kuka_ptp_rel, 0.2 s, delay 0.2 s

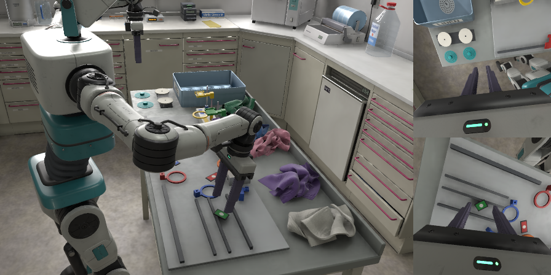R joints 79 90 -88 107 -85 91 -156, 315 -463 68, -18 7 -98, 13 99 5, 64. L joints 124 66 -104 109 -71 102 25, 400 330 255, 0 0 -100, -31 -95 0, 24. Torso joints 402. Base. Camera -183 -1126 738, 48 73 -49, 85 -53 3

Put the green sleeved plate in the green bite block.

R: PTP_REL {A1 -1.26, A2 -0.50, A3 -0.74, A4 -0.58, A5 -0.59, A6 -1.89, A7 -0.22}
L: PTP_REL {A1 -0.02, A2 -0.04, A3 -0.01, A4 -0.05, A5 0.00, A6 -0.01, A7 -0.01}
